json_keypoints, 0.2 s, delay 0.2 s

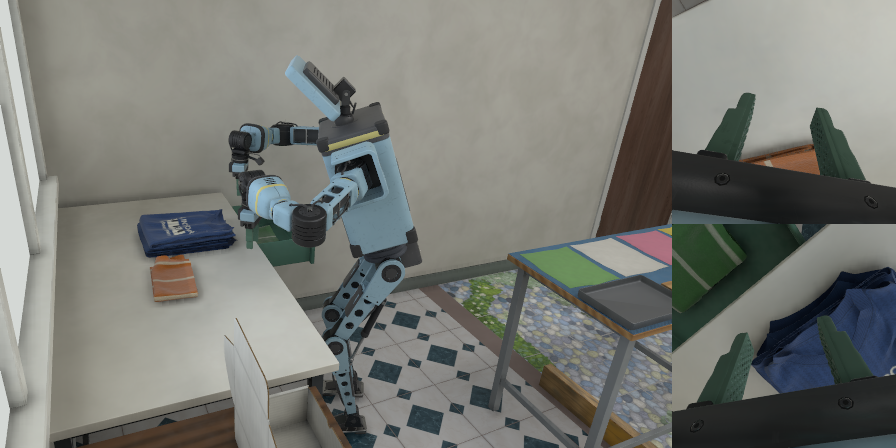R 479 -148 983, 0 0 -100, 1 100 0, 57. L 368 316 981, 1 1 -100, 17 99 1, 49. Base. Camera 144 1921 1769, -3 -91 -40, -100 0 6
{"right": {"points": [478.5, -148.9, 1103.5, 478.6, -186.8, 983.3, 479.1, -110.1, 983.6]}, "left": {"points": [367.3, 314.7, 1101.1, 374.0, 350.3, 981.5, 362.5, 281.9, 980.6]}, "base": [0.0, 0.0, 0.000]}

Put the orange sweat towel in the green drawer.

{"right": {"points": [478.5, -148.9, 1103.6, 478.6, -186.8, 983.4, 479.0, -110.1, 983.8]}, "left": {"points": [366.8, 315.0, 1100.8, 373.5, 349.7, 981.0, 362.0, 281.3, 980.6]}, "base": [6.2, 17.9, 0.032]}
